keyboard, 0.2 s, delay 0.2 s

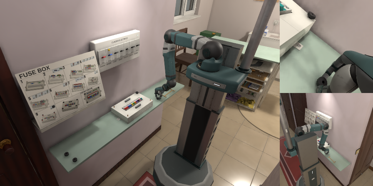R 185 917 1296, -1 100 2, -60 -2 80, 9, tips 14 29 124, 16 62 125, 7 44 68. Base. Camera 936, 1 56 83, 100 -3 0

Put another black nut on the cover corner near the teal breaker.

> r9 w1 x9 middle 0 0 -1
